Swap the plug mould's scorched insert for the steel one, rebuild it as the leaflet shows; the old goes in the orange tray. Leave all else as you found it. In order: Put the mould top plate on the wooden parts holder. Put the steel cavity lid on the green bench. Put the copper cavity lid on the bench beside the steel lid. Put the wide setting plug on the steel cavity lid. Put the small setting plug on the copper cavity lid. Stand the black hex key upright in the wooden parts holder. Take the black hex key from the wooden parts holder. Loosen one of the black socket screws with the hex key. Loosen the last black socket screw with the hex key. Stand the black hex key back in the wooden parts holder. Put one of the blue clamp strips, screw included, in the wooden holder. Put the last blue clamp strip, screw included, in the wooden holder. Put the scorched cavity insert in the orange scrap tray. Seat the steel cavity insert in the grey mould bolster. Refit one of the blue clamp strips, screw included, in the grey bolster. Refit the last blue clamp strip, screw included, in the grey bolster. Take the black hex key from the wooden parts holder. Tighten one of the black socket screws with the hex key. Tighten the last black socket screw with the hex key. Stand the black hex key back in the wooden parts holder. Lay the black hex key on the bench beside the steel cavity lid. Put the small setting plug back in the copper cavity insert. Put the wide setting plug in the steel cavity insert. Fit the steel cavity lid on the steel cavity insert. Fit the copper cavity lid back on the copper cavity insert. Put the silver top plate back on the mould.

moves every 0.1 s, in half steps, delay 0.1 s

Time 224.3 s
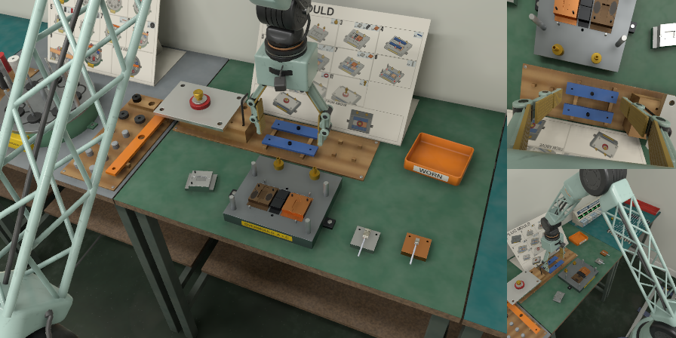C546 R501710487500600500406500533138e460536420

R473456424498428501478
R468480412498428501500
R465492408498428501478
R465500408498428501500
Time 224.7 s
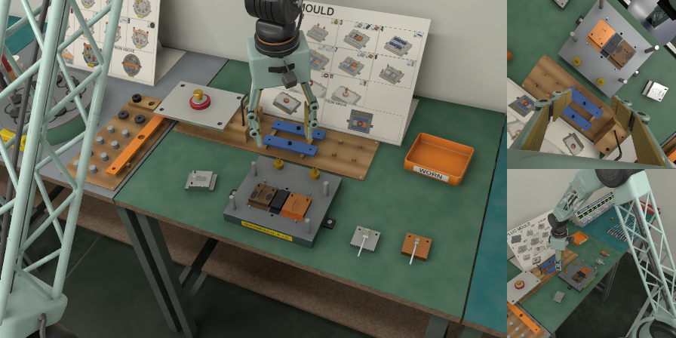C546 R496700473500600501402501482102e455525408

R465502408498428501478
R465502408496428501500
R467508410496430501481
R471528426496432501500
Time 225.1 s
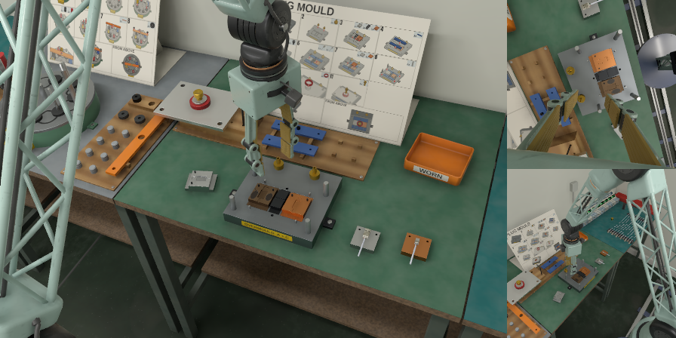C546 R489700454500600501424501436071e452518398

R478546442498440501500
R490554470496462501500
R497546489
R499528502
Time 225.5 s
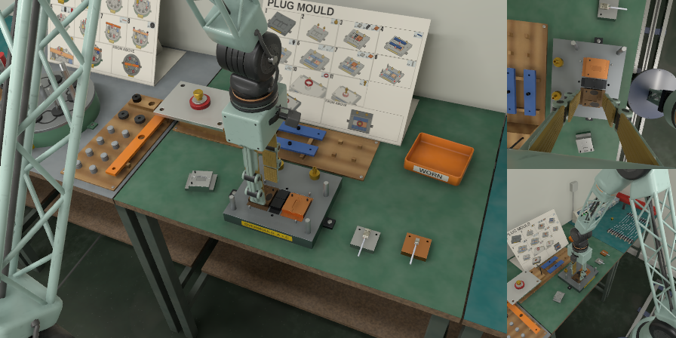C546 R484708441500600501455501410058e453518397

R500512500498502501480
R500500500500500500500
hold
hold
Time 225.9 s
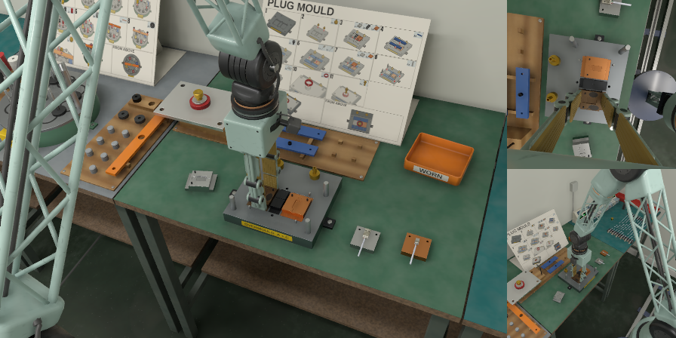C546 R484712441500600500456500410050e455520400

hold
hold
R500486500
R502470501
R506440502
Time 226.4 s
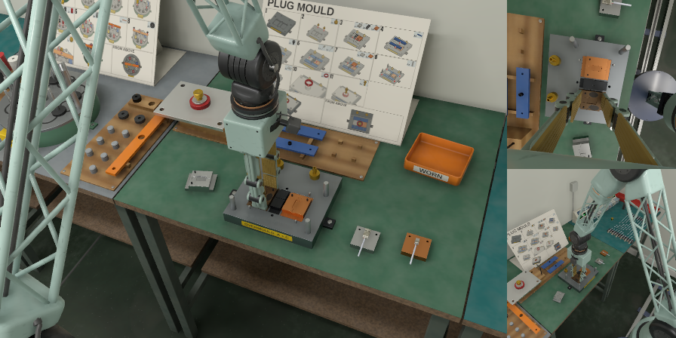C546 R484712441500600500456500410050e455520400

R519416505
R549420511
R582440518
R603466524
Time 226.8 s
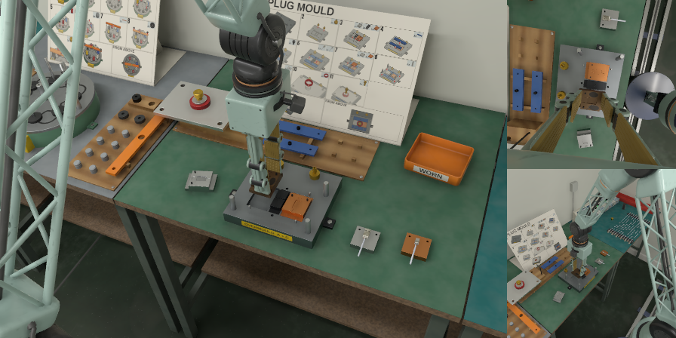C546 R488698443500600500456500410050e451514391

R612484524
R617500526
R615500525
R615500525
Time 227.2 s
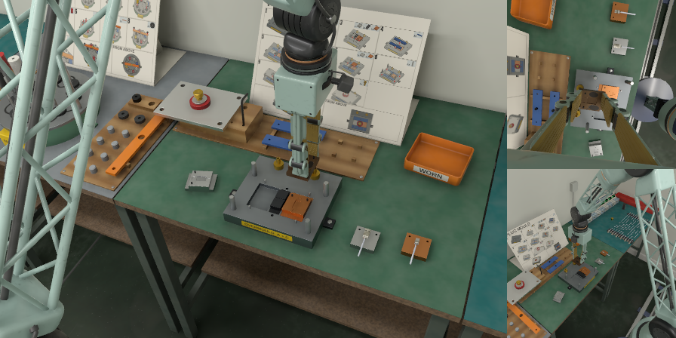C546 R511694447498600499456498410050e462519391

R613500525
R615500525
R615500527
R615500527
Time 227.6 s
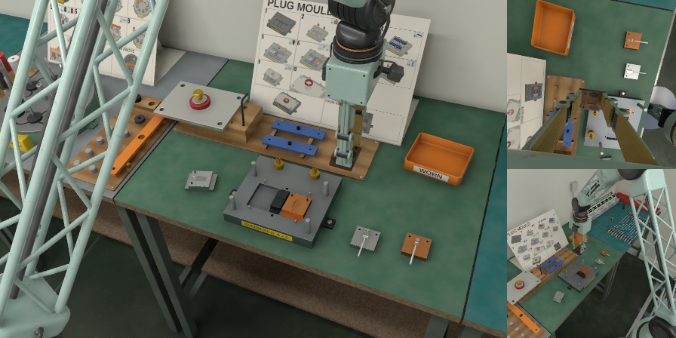C546 R534694453498600499456498410050e475527395

R615500527
R615498525
R615500525
R615500525
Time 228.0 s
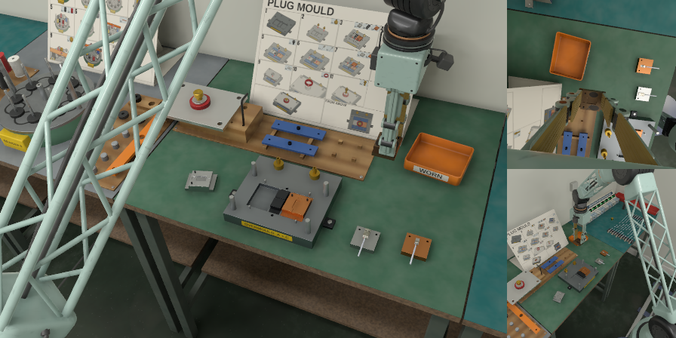C546 R558694458498600499456498410050e488538398

R613506527
R603524524
R589544522
R556556515
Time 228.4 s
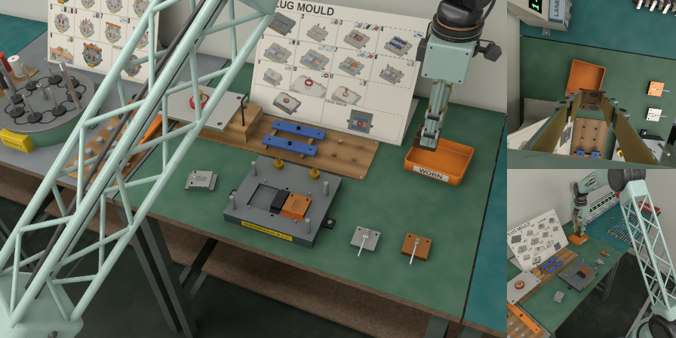C546 R581696463498600499456498410050e502551401

R525552507
R506530502
hold
hold
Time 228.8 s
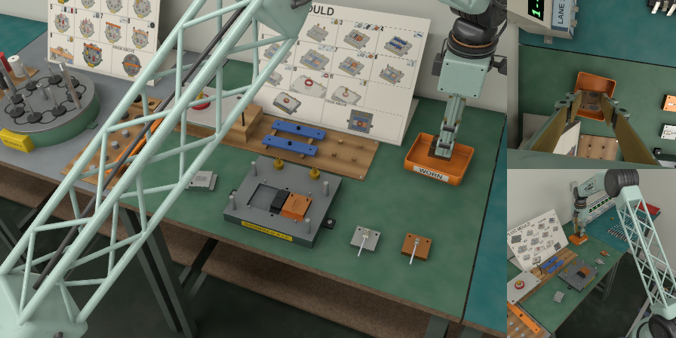C546 R589706465500600500456500410050e508560404

R498498499
hold
hold
R500516500
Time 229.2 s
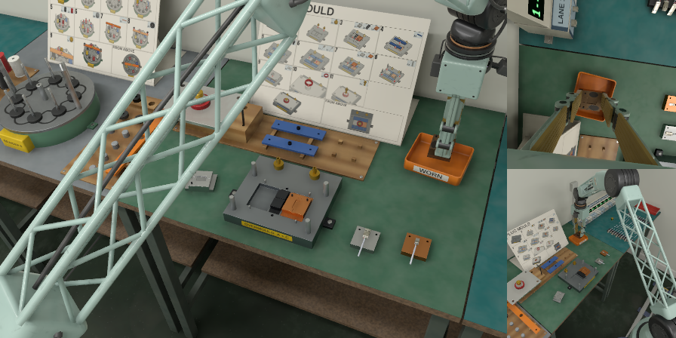C546 R588706465500600500456500410050e508560404

R500536500
R500550500
R498540499
R500522500
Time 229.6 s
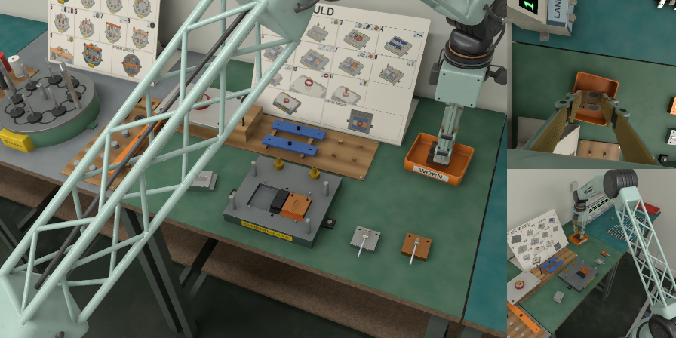C546 R588712465500600500456500410050e510563405

R500508500500500500510
R500502500500500500508
hold
hold
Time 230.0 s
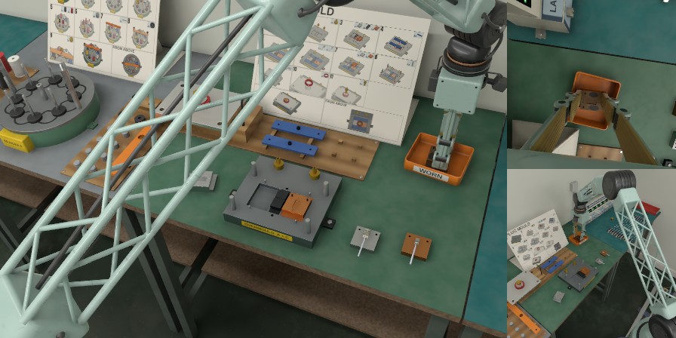C546 R588716465500600499456499410057e510565406

hold
hold
R500478500500502500500
R496452501500506500500
R475428499500512500500
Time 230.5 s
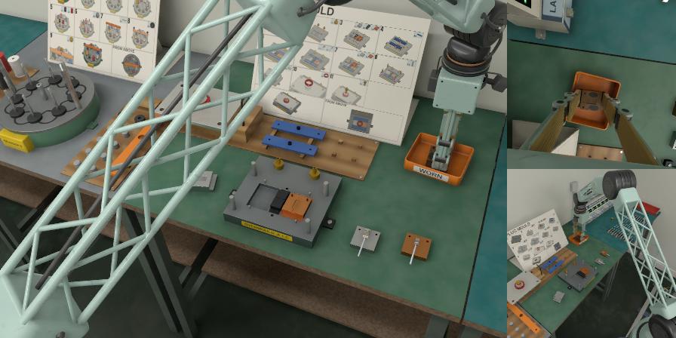C546 R588715465500600500456500410058e510564406

R451426499500520500500
R419444499499526502500
R401468500499526502500
R390492501499526502500
